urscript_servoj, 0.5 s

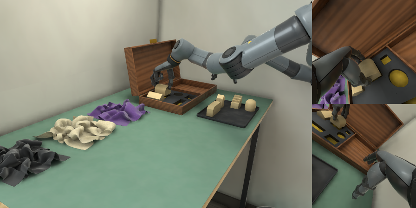R joints -4 19 -16 124 4 -80 22, 498 -224 877, 0 0 -100, 100 0 0, 96, tips 17 -13 122, 29 106 123, 6 107 125, -18 107 121. L joints 51 13 -49 61 18 -63 53, 719 28 858, -1 0 -100, -100 -1 1, 55, tips 17 -11 123, 27 -83 125, 6 -83 124, -14 -42 56. Torso joints 681. Base. Camera 73 1123 1224, 50 -80 -34, -84 -54 4
servoj([-0.0739, 0.3234, -0.2771, 2.1673, 0.0646, -1.3897, 0.3914]) # right
rq_move(0) # right
set_thumb([0.017, -0.013, 0.122]) # right
set_index([0.029, 0.106, 0.123]) # right
set_middle([0.006, 0.107, 0.125]) # right
set_ring([-0.018, 0.107, 0.121]) # right
servoj([0.8831, 0.2341, -0.8482, 1.0643, 0.3104, -1.1015, 0.9289]) # left
rq_move(109) # left
set_thumb([0.017, -0.011, 0.123]) # left
set_index([0.027, -0.083, 0.125]) # left
set_middle([0.006, -0.083, 0.124]) # left
set_ring([-0.014, -0.042, 0.056]) # left
set_torso([0.681])
set_base([0.000, 0.000, 0.0000])

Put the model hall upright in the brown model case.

servoj([0.8857, 0.2251, -0.8531, 1.0352, 0.3092, -1.0799, 0.9289]) # left
rq_move(148) # left
set_thumb([0.018, -0.028, 0.121]) # left
set_index([0.026, -0.074, 0.124]) # left
set_middle([0.006, -0.075, 0.123]) # left
set_ring([-0.013, -0.042, 0.056]) # left
